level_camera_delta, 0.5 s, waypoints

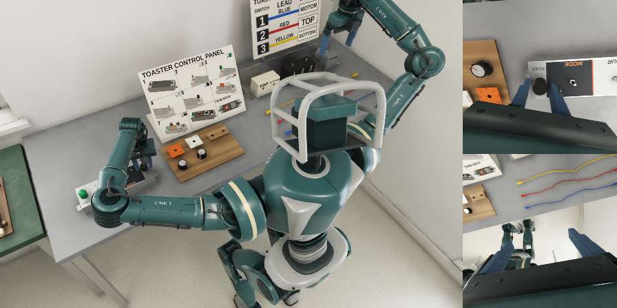R 376 585 936, 0 100 0, 86 0 51, 110. L -290 935 674, -1 100 0, -97 -1 -26, 37. Base. Camera 1016, 3 78 62, 100 -4 0

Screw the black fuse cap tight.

R500500500 L499500501501396500500 B500499500
